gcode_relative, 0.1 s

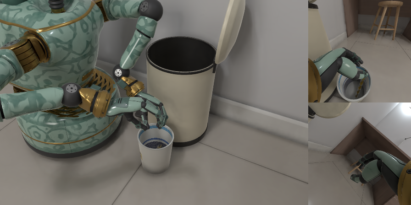R 458 -158 349, 52 24 -82, 76 30 57, 30, tips 13 18 104, 18 61 105, 3 60 106. L 399 -36 211, 38 -61 -69, -82 -57 5, 25, tips 13 -20 104, 17 -58 105, 3 -59 105. Camera 710 -597 839, -37 67 -64, 88 48 0

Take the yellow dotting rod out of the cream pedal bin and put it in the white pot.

T1 G91 G1 X0.0 Y0.0 Z0.0 A0.0 B0.0 C0.0 S38.5
T1 M100 (thumb) -0.2 -5.8 0.2
T1 M100 (index) 0.1 6.7 0.0
T1 M100 (middle) 0.0 6.1 -1.0
T2 G91 G1 X3.0 Y-2.3 Z11.0 A0.1 B0.1 C-2.5 S28.6
T2 M100 (thumb) -0.1 1.7 0.0
T2 M100 (index) 0.0 -3.5 -0.1
T2 M100 (middle) 0.0 -2.6 -0.3
